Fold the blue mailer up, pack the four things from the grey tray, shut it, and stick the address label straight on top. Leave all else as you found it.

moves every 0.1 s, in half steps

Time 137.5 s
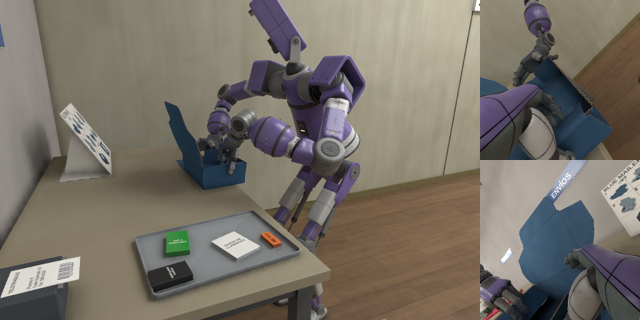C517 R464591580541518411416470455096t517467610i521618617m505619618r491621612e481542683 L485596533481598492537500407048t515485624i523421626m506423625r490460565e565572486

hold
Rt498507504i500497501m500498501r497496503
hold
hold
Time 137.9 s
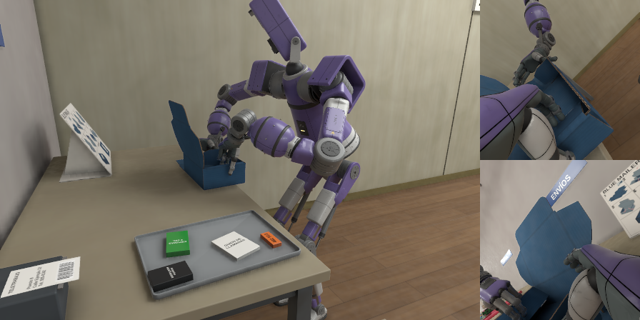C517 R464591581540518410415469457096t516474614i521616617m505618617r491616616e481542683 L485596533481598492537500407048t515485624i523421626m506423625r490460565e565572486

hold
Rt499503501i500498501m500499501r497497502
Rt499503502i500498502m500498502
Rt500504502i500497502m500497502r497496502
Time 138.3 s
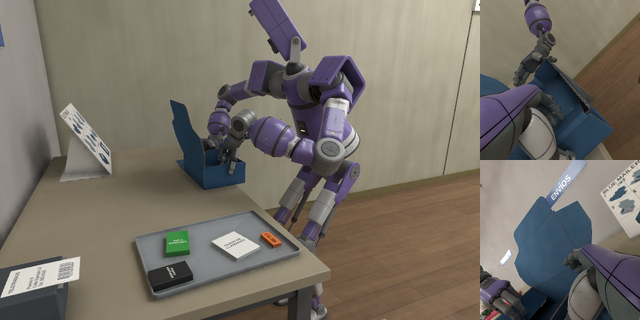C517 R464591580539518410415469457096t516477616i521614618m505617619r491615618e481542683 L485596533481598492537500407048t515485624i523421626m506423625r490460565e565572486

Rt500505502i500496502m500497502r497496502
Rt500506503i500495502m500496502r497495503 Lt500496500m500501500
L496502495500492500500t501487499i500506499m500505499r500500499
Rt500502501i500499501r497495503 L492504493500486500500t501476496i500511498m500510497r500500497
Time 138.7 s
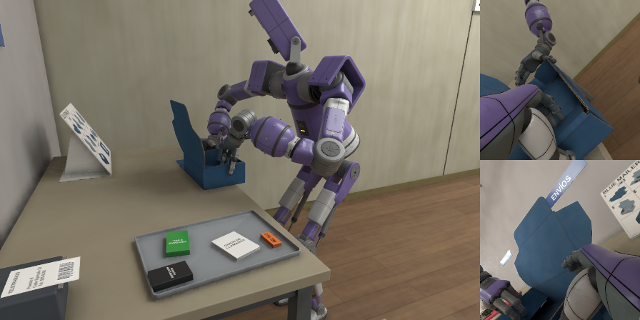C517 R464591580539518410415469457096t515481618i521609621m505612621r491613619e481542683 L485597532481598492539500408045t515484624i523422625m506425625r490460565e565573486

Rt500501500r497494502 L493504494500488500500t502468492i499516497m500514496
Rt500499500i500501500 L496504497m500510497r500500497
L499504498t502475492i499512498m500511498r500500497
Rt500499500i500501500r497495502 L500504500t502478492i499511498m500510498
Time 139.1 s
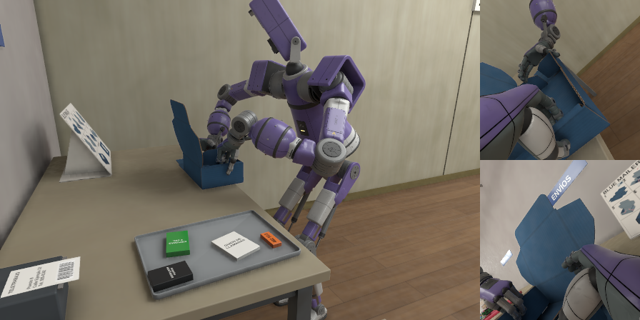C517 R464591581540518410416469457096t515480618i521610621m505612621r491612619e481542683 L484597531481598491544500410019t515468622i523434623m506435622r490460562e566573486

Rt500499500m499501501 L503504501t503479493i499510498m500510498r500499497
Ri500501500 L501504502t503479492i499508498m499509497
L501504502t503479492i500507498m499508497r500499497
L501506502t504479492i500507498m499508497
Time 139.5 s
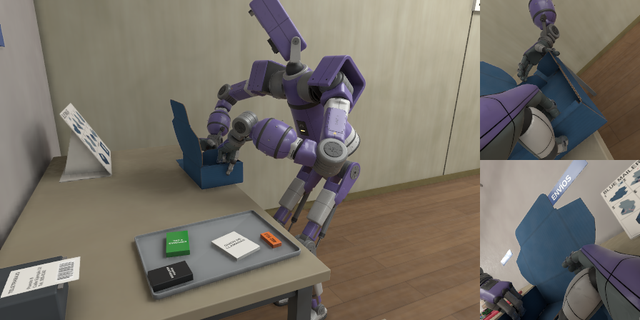C517 R464591581540518410416469456096t514477618i521611621m504613622r491612619e481542683 L485598530481598490544500410005t514462621i522442622m506442622r490459558e567573486

L501506502m500508497r500499498
Rt501500500 L502506499t504480492m500509496
L502506499i499507498r500499499
L504506498
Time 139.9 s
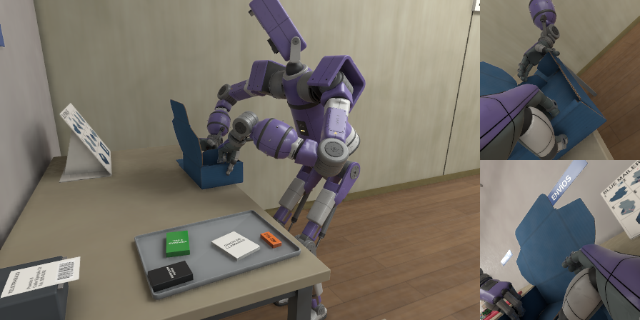C517 R464591581540518410416468457096t515477617i521611621m504613622r491612619e481542683 L485598529481598491544500410004t514461621i523442623m506442623r490458556e567573486

L503506496m499510495r500499500
L503506496t504480493i498510497m499512495
L504506494
R501504497
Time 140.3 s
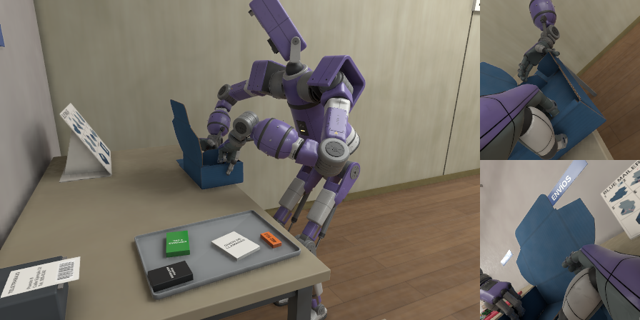C517 R464591581540518410416468457096t515477617i521611621m504613622r491612619e481542683 L485598529481598491543500410004t514460622i523442624m505441624r490457556e568573486

L502508495i499511495m500514493
hold
hold
R501502497t499501500r498496502 L497508499503502501500
R501498497t499500499i500503498m500502498r498499500 L492508502507504501500t503486494i498509497m500510495
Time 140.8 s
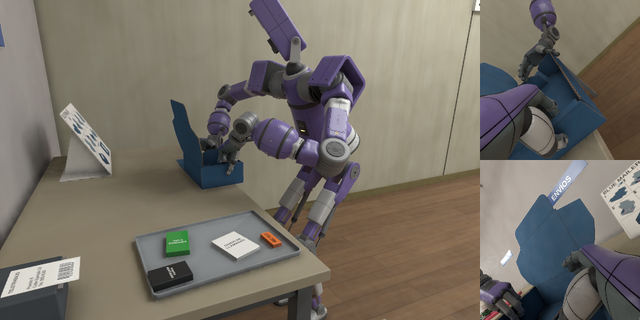C517 R464591581539518410416468457096t515477617i521611621m504613622r491612619e481542683 L485598529480598493543502410003t515460622i524442624m506442624r490457556e568573486

R503492501t501497499i500507496m500506496r497506496 L492510502511502504500t503488496i498507498m500509496
R503486505t501496498i500509494m500508494r497511493 L496510500512500506500t502490496i499506498
R501480517t503496497m500507495r498508494 L499512498512500506500t502491497i499505498
R501476535t499498497r500505496 L499514498511500504500t502492498i500504499m499508497
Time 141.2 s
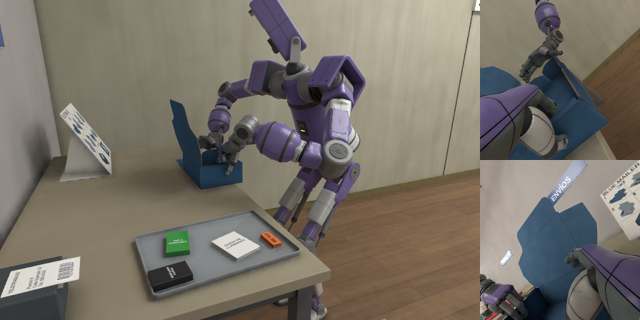C517 R465588583540518410415470457096t516473615i521620615m504621616r487621613e482539684 L484598529476597500542511410004t515461622i523442624m507442624r490457556e570574486

R499480563t499499499r500502498 L499516498t502493498
R494486589 L500516500t502494498i500503499m499507497
R489498607 L500518500
R489508603 L499518498i499502499
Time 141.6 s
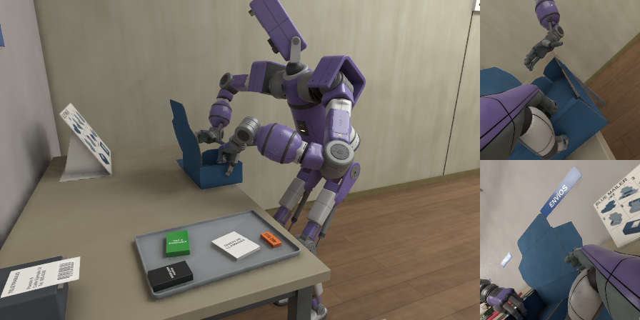C517 R463586602539518410415470457096t515472614i521621615m504622615r488623611e484527688 L484598529475597502542513410004t514462622i524442624m506442623r490457556e571575486

R492510568 L501518497t503494499m500506498
R496504524
hold
hold
hold
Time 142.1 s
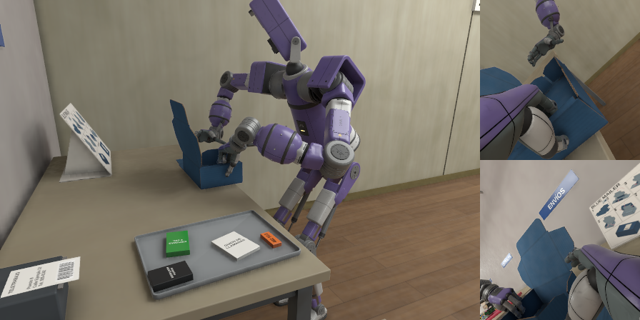C517 R463587608540517410415470457096t515472614i521621615m504622615r488623611e485525688 L484599529475597502542513410005t515462623i523442624m506442623r490457556e572575486

hold
R498502496
hold
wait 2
L497514504t501497499i500501500m500503499
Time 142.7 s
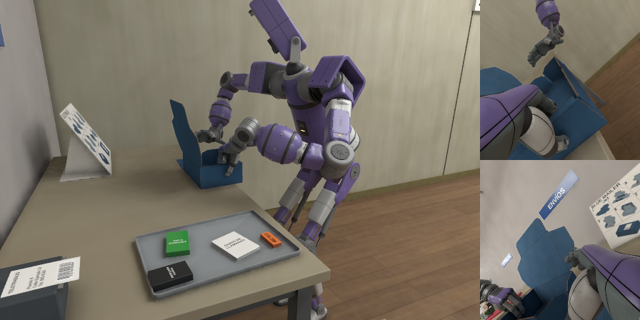C517 R463587607540517410415470457096t515472614i521621615m504622615r488623611e485525688 L484599529475597502542513410005t515462623i523442624m506442623r490457556e572575486

L495512509t500499500i500501500m500501500
Lt500501500i500499500m500499500
Lt500501500i500497500m500498500
Lm500498500
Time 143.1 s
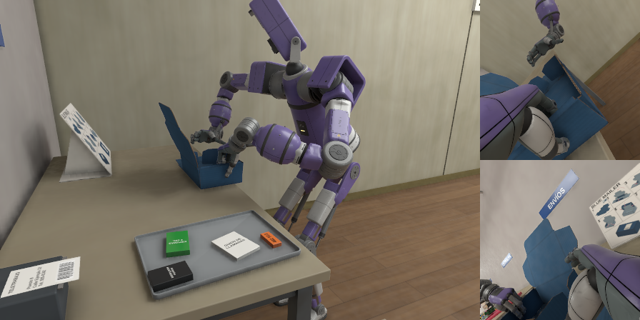C517 R463587607540517410415470457096t515472614i521621615m504622615r488623611e485525688 L484599530475597502542512410010t514465623i523441624m506441623r490457556e571575487

hold
Lt501498499
hold
L502510499t501500500i501496501m500498501r500503511
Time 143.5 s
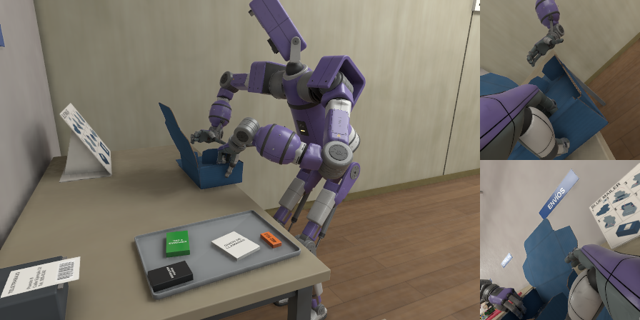C517 R463587607540517410415470457096t515472614i521621615m504622615r488623611e485525688 L484599530475597502542512410012t514466623i523439624m506439624r490457556e571575487

L502514495t501495499i500499500m500500501r500503509
L505518491t501489498i500502500m500504499r500501504
L505524491t501489497i499505499m499506497r500499499
L503528492m499506497r500499498
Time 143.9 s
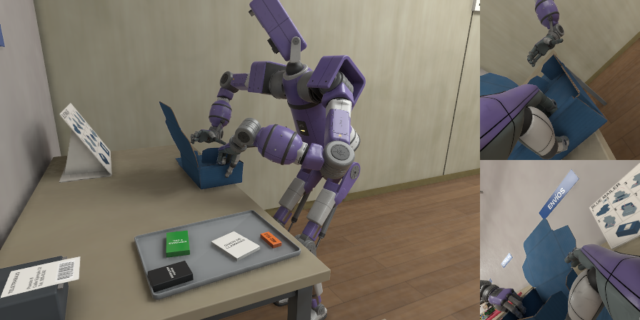C517 R463587607540517410415470457096t515472614i521621615m504622615r488623611e485525688 L484599529474596502541513410008t515463623i523439624m506440624r490458559e572575487

L504530494t502490497m500504499r500499498
L503532496r500500498
Lt501490497
hold
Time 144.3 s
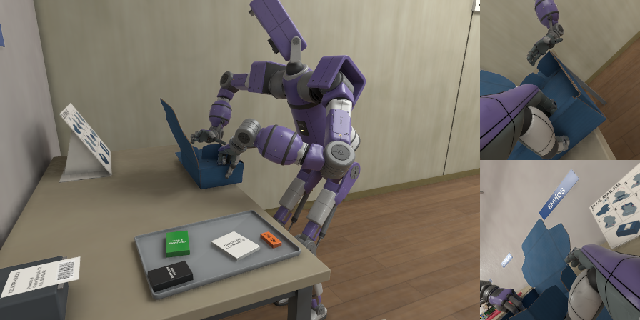C517 R463587607540517410415470457096t515472614i521621615m504622615r488623611e485525688 L484600529474597502541513410008t515463623i523440624m507440623r490456555e572575487

L504530498
hold
hold
L503534501
L503538501
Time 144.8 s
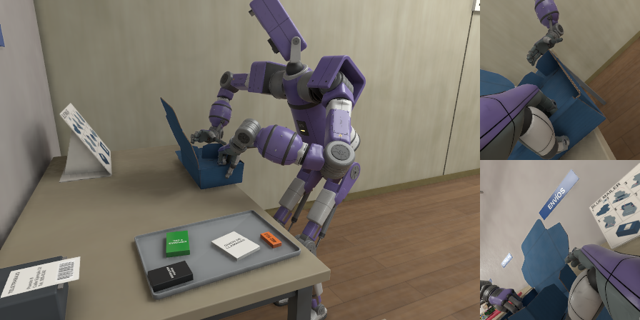C517 R463587607540517410415470457096t515472614i521621615m504622615r488623611e485525688 L484600528474597502541513410008t515463623i523440624m507441623r490457555e572575487

hold
hold
L504542500
L504544500
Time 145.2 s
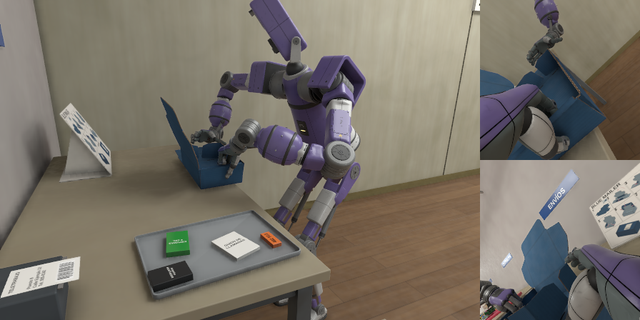C517 R463587607540517410415470457096t515472614i521621615m504622615r488623611e485525688 L484600528474596501541513410008t516463623i523440624m507441623r490457554e572575487

hold
hold
L503546501
L503548501
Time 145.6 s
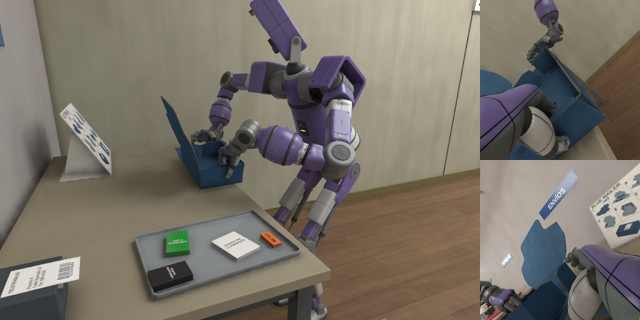C517 R463587607540517410415470457096t515472614i521621615m504622615r488623611e485525688 L484600528473596501541513410008t516464623i523440624m507441623r490457553e572575487

hold
hold
Rt500496496i500504496m500504497r500504497 L504538503t500495499i500501500m500501500r500500502
L503530505t499500500i500501500m500501500r500500501
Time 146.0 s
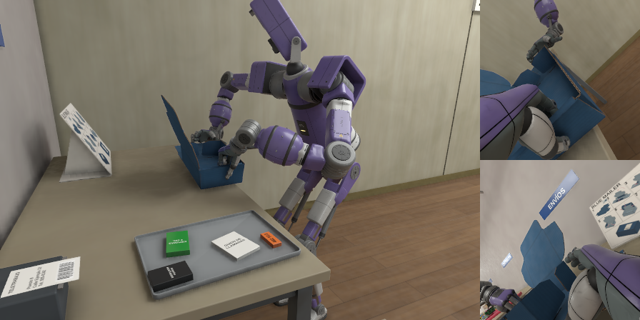C517 R463587607540517410415470457096t515471613i521622614m504623615r488624611e485525688 L484600528473596501542512410009t516464623i523440624m507441623r490457553e572575487

L501520506t500501500i500499500m500499500
R496500495 L501512506t500501499i500498500m500498500
R492500475499496503500i500501500 L501504506t501499499
R488500452497490504500 L499498507i500501500
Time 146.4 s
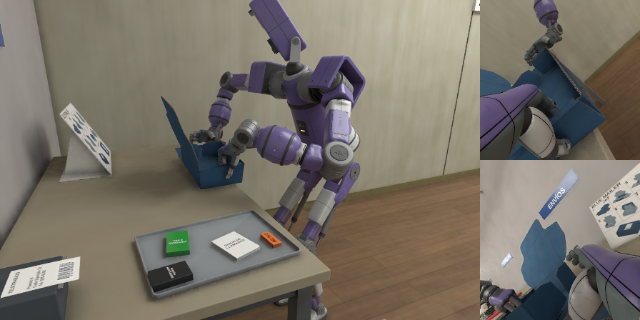C517 R462587605540517410416469456096t515468610i521625611m504626612r487627608e484526688 L484600529475597501542512410015t515468623i523438624m507439623r490457552e571575487

R486502442497488504500 L498498505
R485502441498488505500 L498500505t501496500
R488502442500490504500 Lt502493499i500503500
R492502442500492504500 Lt502492498i500503499
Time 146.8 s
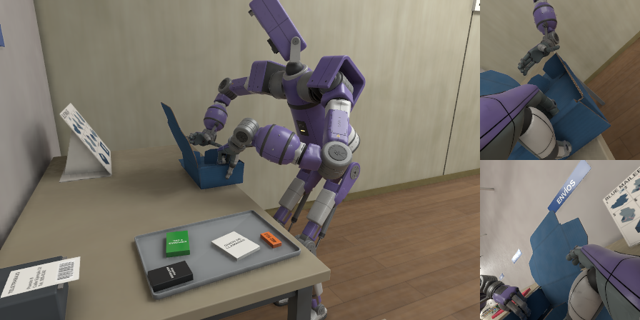C517 R460587593548517414421466449096t515468610i521626611m504626612r487627608e482535686 L484600530476597501542512410018t515471624i523438625m507438624r490457554e570575487

R499504443500494500500 Lt502491498i499504499
R507506446501498497500 L500502500t502490497
R505504464 Lt502489497m500502499
R503502488 Lt502488497i500504498m500501500
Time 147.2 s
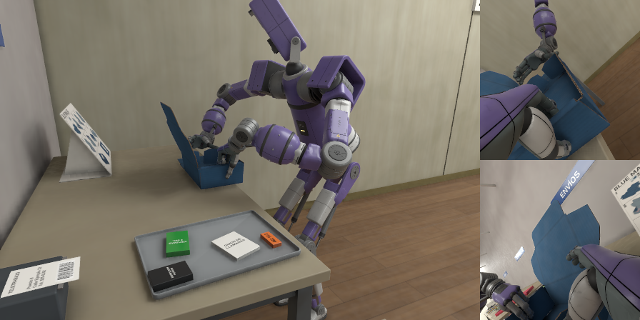C517 R460588583550517415422466447096t515468610i521626611m504626612r487627608e481541683 L484600530476597501542512410016t515470624i523439625m507439624r490457554e570575487

Lt502488497
hold
Lt502488497
R500502500
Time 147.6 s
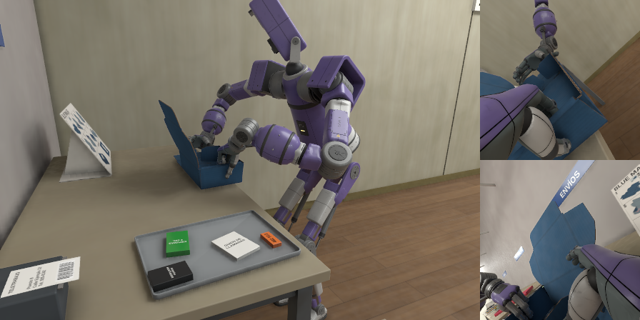C517 R460588583550517415422466448096t515468610i521626611m504626612r488627608e481541683 L484600530476597501542512410013t516468624i523440624m507439624r490457553e570575487

R502504499501502497500 L500500500t502491497i499501499m500497500
R506510495504506494500 L499498503t502492496i499500499
R508514494504510494500 L499496503
R507516492505512496500 L500496504
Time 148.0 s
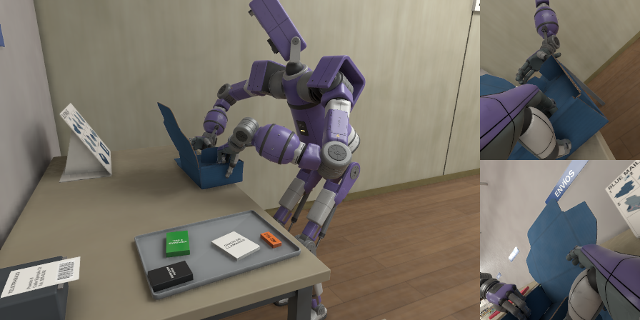C517 R461589582547517413419469450096t515468610i521626611m504626612r488627608e481541683 L483599530476597501542511410017t516469623i522437624m507436624r490457554e570575487

R506514493503510496500 L499496503t502491497i500502499
R505514496503506496500
R503512496501504497500t500500501 Lr500501499
R503508496501504497500t500501502r497499501 Li500502500
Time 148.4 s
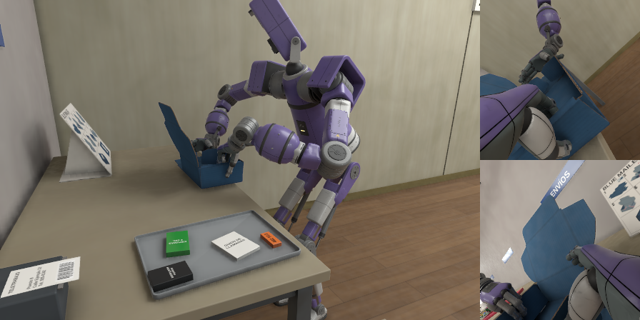C517 R462591581543518411416471454096t515467609i521626611m504626612r491627608e482542683 L483599531476597501542512410019t516470623i523437623m507436624r490457553e570575487

hold
Rr496498501
Rt500502501r495498501 Lt501488497
R502506499t500503502i500498502m500498501r496493505
Rt500506503i500496502m500497501r496493506 Lt501488496
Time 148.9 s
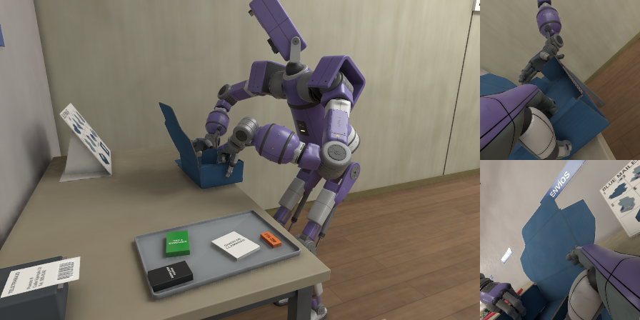C517 R462591581542518411416471454096t515467610i521625611m504626613r491626608e482542683 L483599531476597501542512410019t516470624i523437624m507436624r490458553e570575487

R501506502t500506504i500496502 Lt502487496r500500501
R500506504t500506504r496496503
hold
hold
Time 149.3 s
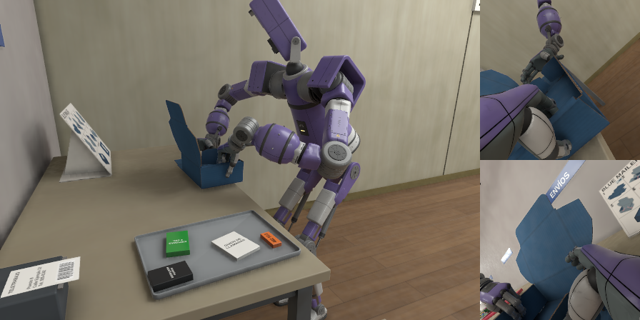C517 R462592582542518411416471455096t516471613i521621613m504623613r491621612e482542684 L484599531476597502542512410018t516470623i523437624m507436624r490457553e570575487

Ri500499501m500499501r496498502 Lt501487496
Rt499503502
Ri500499501r496497502
Rt499503501i500498501m500498501r496497502
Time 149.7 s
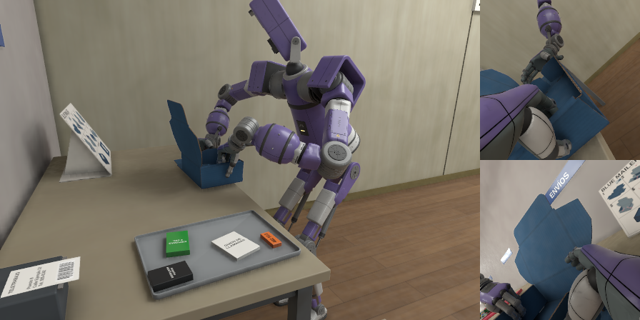C517 R462592582542518411416471455096t516473615i521620614m504622614r491620613e482542684 L483599531476597502542512410018t516469623i523437624m507436624r490457554e570575487

Rt499504501i500498501r496497502 Li499503499r501500500
Rt499504502i500498502m500498502r496496502
Ri500498502r496496503
Rm499498502r496496503
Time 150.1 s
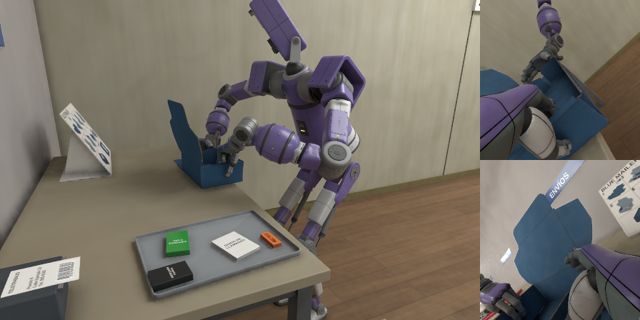C517 R462592582542518411416471455096t515475615i521618616m505620616r491619614e482542684 L483599531476597502542512410018t516469623i522437624m507436624r490457553e570575487

R497504499t500502501m499499501
R495504498t500501500i501501499r496496502 Lr499500500
R494502496
Rt499499500i500502499 Li500504499
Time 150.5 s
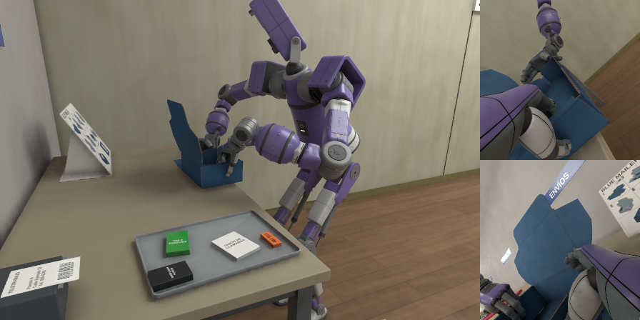C517 R461591582542518411416471455096t516475615i521618616m504619617r491618615e482542683 L483599531476597502542512410018t516469623i522437624m507436624r490457553e570575487

R499504498m500501500
hold
Rt500499499 Lt500488496
R499504498
R499502498500500500500 Lr500501500
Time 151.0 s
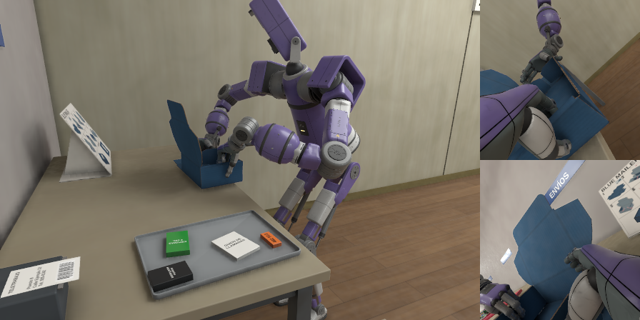C517 R461591582542518411416471455096t516473614i521619616m504620617r491617616e482542683 L483599531476597502542512410017t516469623i523438624m507436624r489457553e570575487

R497502499498500501500
Rt499500500
R499502498 Li500503499
hold
hold
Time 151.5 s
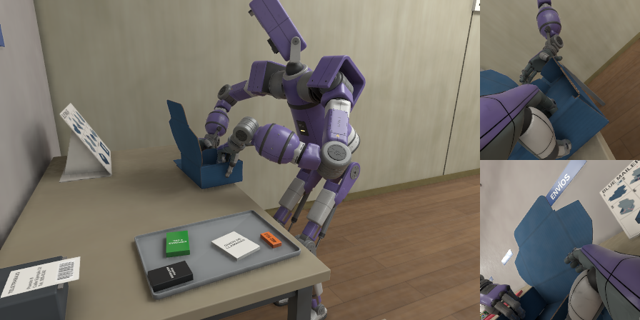C517 R461591582541518411416470455096t516473614i521619616m504620617r490617616e482543683 L483599531476597502542512410017t516469623i523438624m507436624r489457553e570575487

L499500503502496499500t499497500i501496502m500501502r501503513
L497502504502494499500t499501501m500502502
L498502501t499502501i500496501m500503501r500501510
L499506498500498500500t500496499i500502499m499501499
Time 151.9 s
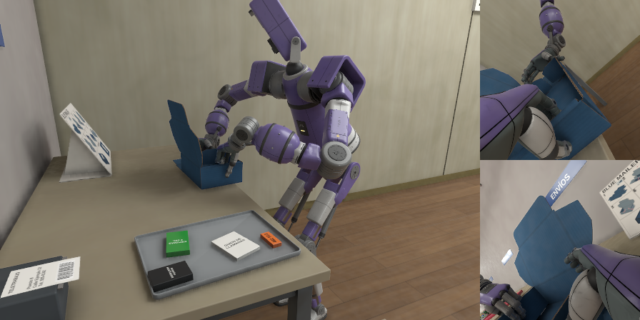C517 R461591582541518411416470455096t515473614i521619616m504620617r490617616e482543683 L483598531476597502544513411022t515472625i524434626m507436626r490461563e570576487

R497502499500500500500 L500508496t501489498i499505499m499503498r500499500
L501508493t501485496i499507499m499506497r500499498
Lt501485496i499506499r500500497
Lt501486496i500505499m500506498r500500497
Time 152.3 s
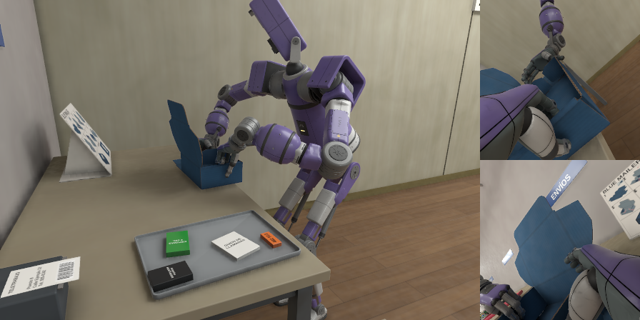C517 R461591582541518411416469455096t515473614i521619616m504620617r490617616e482543683 L483599531475597501544512411014t515468624i523438625m506439624r490459561e571576487

L499506498t501486496i500504499r500499497
R499500498 Lt501487496
Lr500499498
Lr500499498
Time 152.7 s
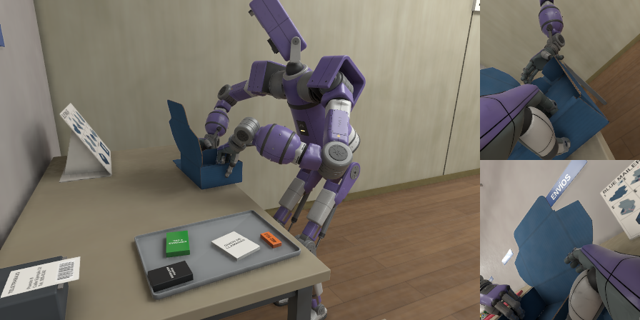C517 R461591581541518411416469455096t515473614i521619616m504620617r489617616e482543683 L483599530476597501544512411010t515466624i523440624m506441624r490457558e571575487

Lr500499498
Lr500500498
hold
hold
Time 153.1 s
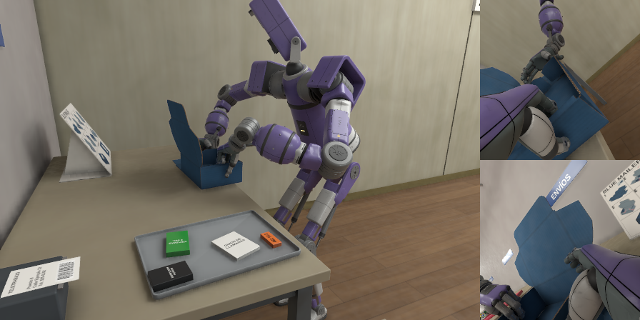C517 R461591582542518411416469455096t515473614i521619616m504620617r489617616e482543683 L483599530476597501544512411009t515465623i523441624m506441624r490456556e571575487

L499500503496500497500t501486495i499503498m500504498
L497498504491500495500t502477490i499508497m499509496r500501500
L497498504492500497500t503474488i499509496m499510495
Lt503474489i499508498m500509496
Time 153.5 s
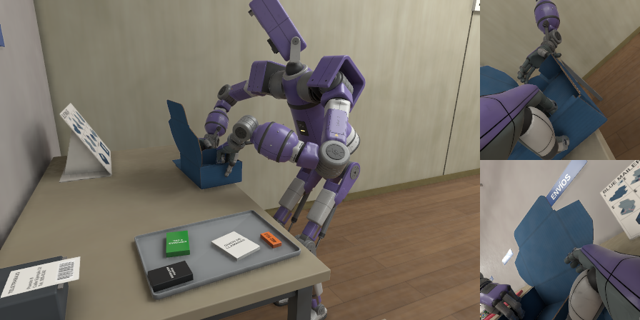C517 R460591582542518411416469455096t515473614i521619616m504620617r489617616e482543683 L483599530478597496544507411004t515463623i523444623m506444623r490457556e569575487

Lt503474489
Li499508497m500509496
Lt502476489
L500504500505500502500t502478491i499506498m499507497
R501502497 L501508497511500504500t502480491i499505498
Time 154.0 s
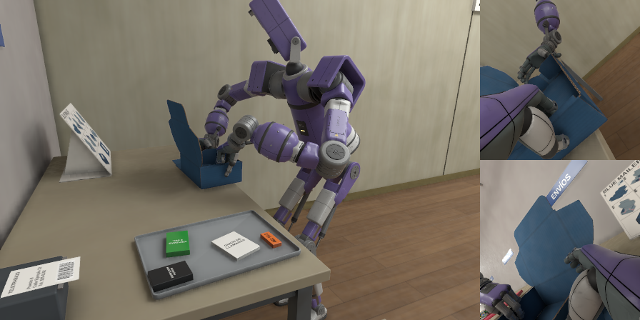C517 R460591582542518411416469455096t515473614i521619616m504620617r489617616e482543683 L483599530477597498544508411004t516463623i523444624m507444624r490457556e569575487

L502514495t501481492m499506497
L502520495t501482493i499504499m499505498r500500499
L502524495502498499500
L504528494t501483493i499503499
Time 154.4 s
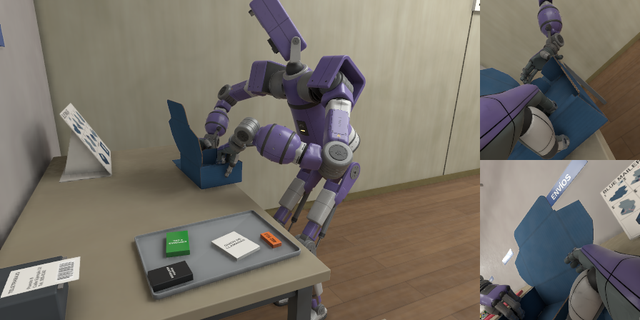C517 R461591582542518411416469455096t515473614i521619616m504620617r489617616e482543683 L483599530475597501544512411004t515463623i523444624m506443624r490456556e571576487

Lt502483494i499504498m500506497
Lt502484494
L502528495
Lm500505497
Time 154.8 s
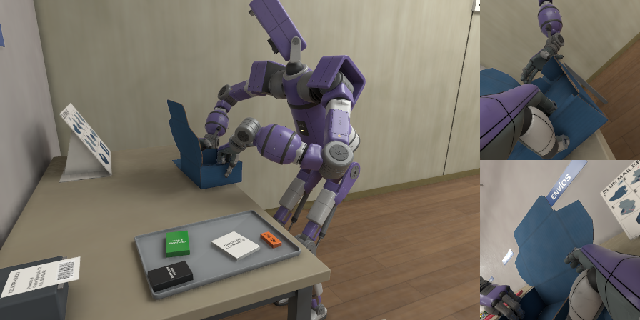C517 R461591582542518411416469455096t515473614i521619616m504620617r489617616e482543683 L483599530474597501544512411005t516463623i522443624m506443624r490456556e571576487

Lt501485495
L502534495t501486495i500503499m499504498
L502538495t501487495
Lt501488496i500502500m499503499
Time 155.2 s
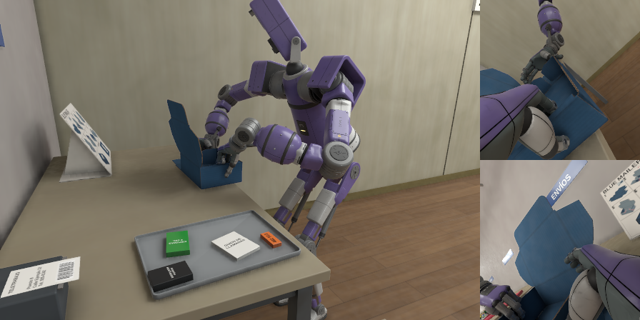C517 R461591582542518411416469455096t515473614i521619616m504620617r489617616e482543683 L483599530474596500544512411005t516463623i523444623m506443623r490456556e571576487

L504538494
Lm500503499
Lt501488496
Lt501489497
L504542494i500501499
L504544494
hold
L504544494
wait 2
L504546494
L504550494
hold
Lm500502499
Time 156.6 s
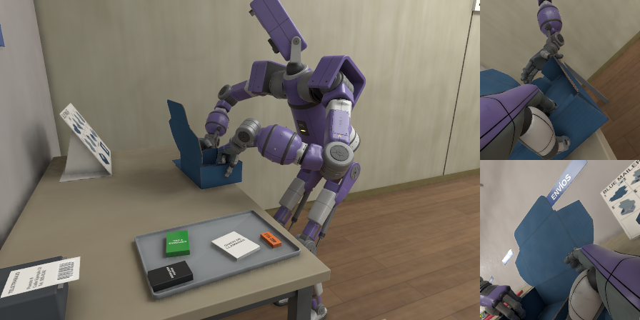C517 R461591582542518411416469455096t515473614i521619616m504620617r489617616e482543683 L483600530473596500543512411006t516464623i523443623m506444624r490456556e572576487

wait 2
L503538496t500494499m500501500
L501528497t499500500i500501500m500501500r500500501
L500518500501498493500t500501500i500499500m500499500r500500501
L501508502499498494500t500501500i500498500m500498500r500500501
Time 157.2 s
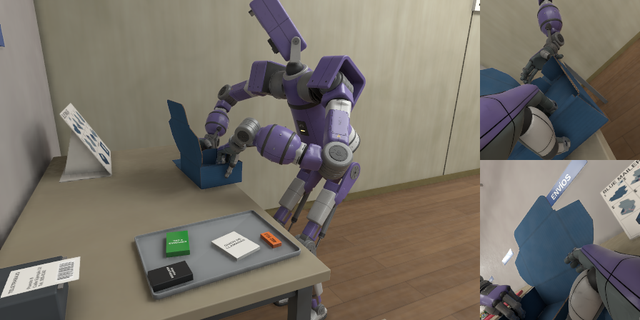C517 R461591582542518411416469455096t515473614i521619616m504620617r489617616e482543683 L483600530474597500544511411008t516466624i523443624m506443624r490456556e571576487

R496502497 L499502503497500493500t500501500i500497500m500497500
L497498504495500494500i500498500
R496500497 L496496502t501500499i500501500
R496500497500500500500 L498496501
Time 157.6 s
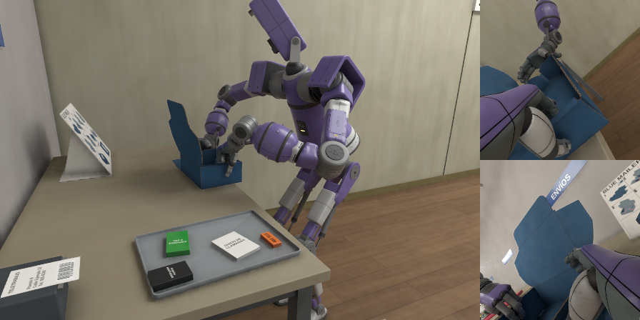C517 R460591581542518411416469455096t515473614i521619616m504620617r489617616e482543683 L483599531478597497545507411015t515469624i523440624m506440624r490456556e568575488

hold
R499502498 Lt501497499
Lt501496499
Lt501495499i500502499
Lt501497499i500500499m500498500
L498500505t501497499
